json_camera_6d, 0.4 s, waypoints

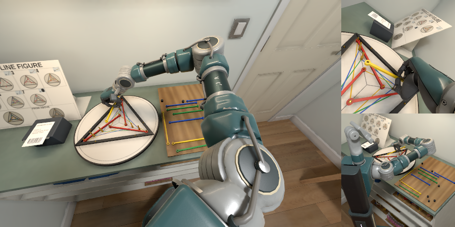R -306 -34 611, -11 62 78, -99 -17 0, 0, tips 17 37 106, 19 53 108, 6 44 66, -10 40 59, -20 38 54. Base. Head -45 51. Camera 518, 0 -62 -78
{"arm": {"position": [-0.306, -0.034, 0.611], "rotation": [-0.128, 0.764, -0.632, -0.986, -0.167, -0.002], "gripper": 0.000, "thumb": [0.017, 0.037, 0.106], "index": [0.019, 0.053, 0.108], "middle": [0.006, 0.044, 0.066], "ring": [-0.010, 0.040, 0.059], "little": [-0.020, 0.038, 0.054]}, "base": [0.000, 0.000, 0.000], "head": [-0.784, 0.892]}

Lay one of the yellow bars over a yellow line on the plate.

{"arm": {"position": [-0.307, -0.027, 0.620], "rotation": [-0.138, 0.762, -0.632, -0.985, -0.175, 0.004], "gripper": 0.000, "thumb": [0.020, 0.054, 0.095], "index": [0.022, 0.037, 0.096], "middle": [0.006, 0.044, 0.067], "ring": [-0.010, 0.040, 0.059], "little": [-0.020, 0.038, 0.054]}, "base": [0.000, 0.000, 0.000], "head": [-0.782, 0.891]}
